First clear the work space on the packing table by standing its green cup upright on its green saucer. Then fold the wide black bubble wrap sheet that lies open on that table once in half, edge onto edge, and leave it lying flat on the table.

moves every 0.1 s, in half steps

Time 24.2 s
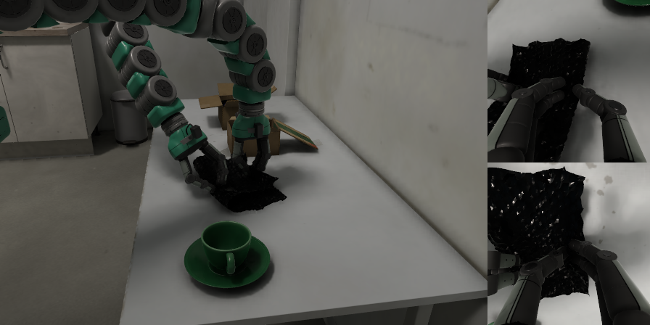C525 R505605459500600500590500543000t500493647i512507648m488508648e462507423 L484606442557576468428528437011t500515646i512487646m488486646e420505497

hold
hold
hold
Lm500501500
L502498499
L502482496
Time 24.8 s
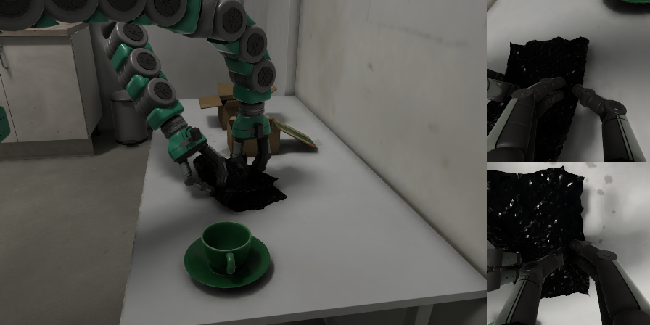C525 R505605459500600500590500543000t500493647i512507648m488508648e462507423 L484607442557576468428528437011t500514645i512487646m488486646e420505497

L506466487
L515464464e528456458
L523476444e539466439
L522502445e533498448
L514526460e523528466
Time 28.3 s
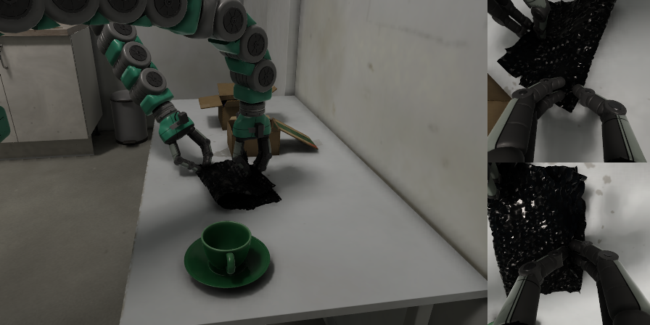C525 R506605459500600500590500543002t500491646i512510647m488511647e462507423 L473607470557576468428528437010t500514645i512487646m488487646e402505518

R507500503t500462499m500531500
R507500503i500524499m500523499
R507496503t500488499 L502498499
R508478505 L500480500
R508460505t500499500 L500460500
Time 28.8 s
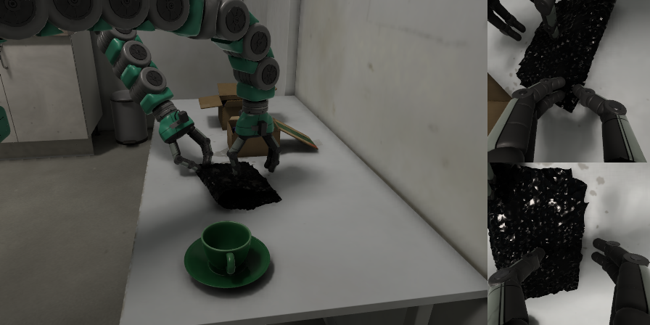C525 R508603460500600500590500543074t500454646i512545647m488544647e463508423 L473605470557576469428528436011t500515646i512487646m488487646e402503517

R505442504 L500440500
R501434502 L501430497
R500438500 L502434499
R498450497 L500452500
R496472498 L500474500
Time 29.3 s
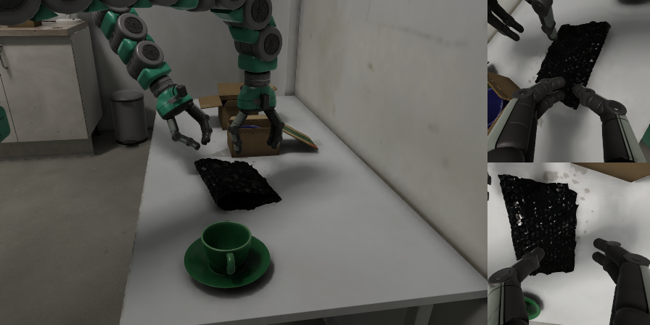C525 R508587461500600500590500543075t500453646i512545647m488545647e461498422 L473589470557576469428528436011t500515646i512487646m488487646e400487514

hold
L501500502
hold
R499500498 L498498501t500503500i500497500m500497500
R497488488 L492488505503502505500t500508500i500491500m500491500
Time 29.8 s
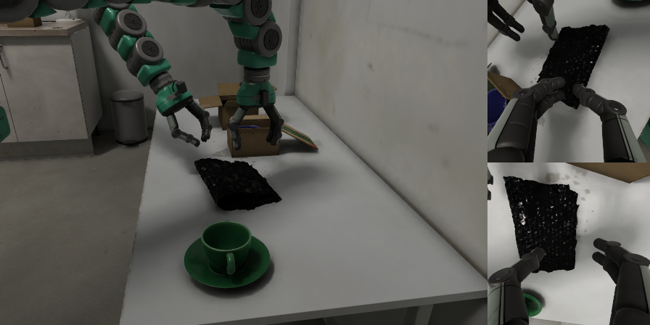C525 R508586460500600500590500543075t500453646i512545647m488545647e461497422 L473588470557576469428528436011t500515646i512486646m488486646e399486514

R494474476 L483476511507502510500t500514500i500486500m500486500
R490456463 L472464516509502513500
R486444457 L464454518511502517500m500492500
R486444452 L463450520512504518500
R487442454 L465452520511504517500
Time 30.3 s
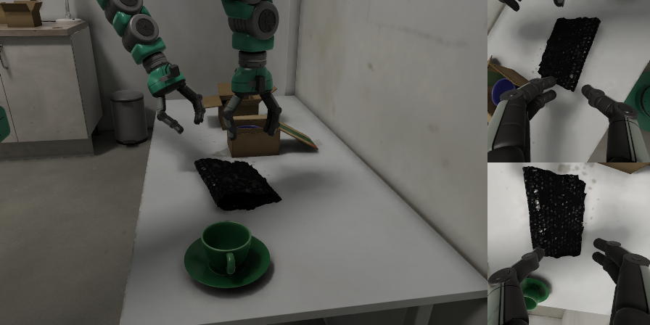C525 R505576452500600501590500543075t500453646i512545647m488545647e458481415 L466579473548584473424524440038t500529646i512473646m488473646e400466505

R488456460 L470460517508502516500
R491468472 L479472511506502513500
R496486486 L486486504
hold
hold
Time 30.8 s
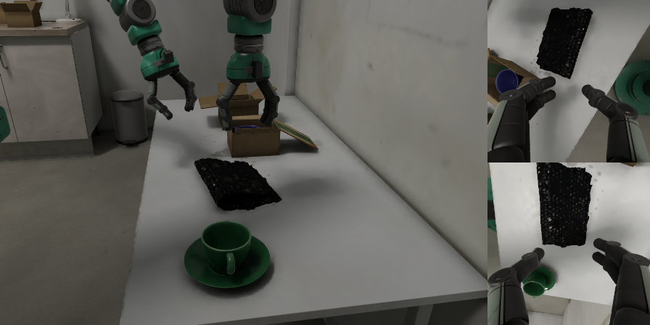C525 R503568444500600500590500543075t500453646i512545647m488545647e456472410 L460571477538589477420520443039t500529646i512472646m488472646e399456499

hold
hold
hold
hold
hold
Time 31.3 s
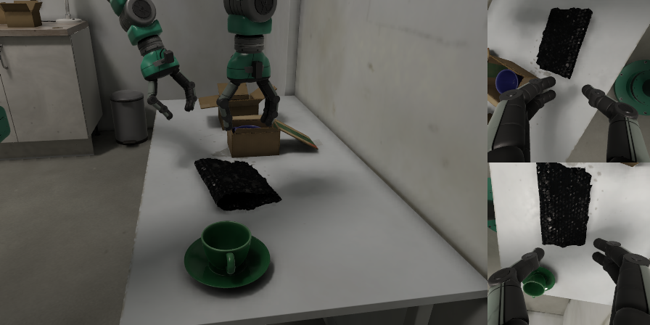C525 R503568444500600500590500543075t500453646i512545647m488545647e456473410 L460571477538590477420520443039t500529646i512472646m488472646e399456499

hold
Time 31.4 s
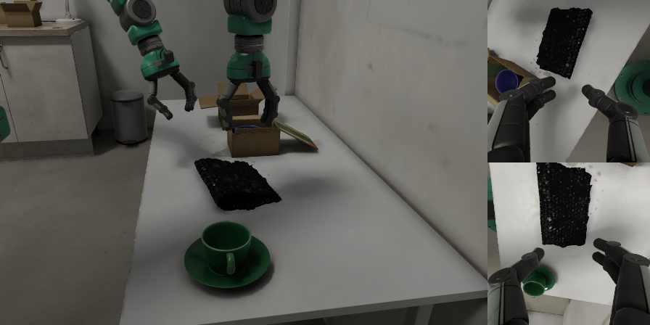C525 R503568444500600500590500543075t500453646i512545647m488545647e456473410 L460571477538590477420520443039t500529646i512472646m488472646e399456499

hold
hold
hold
hold
hold
hold
hold
hold
hold
hold
hold
hold
R500498500
hold
R500500500
done
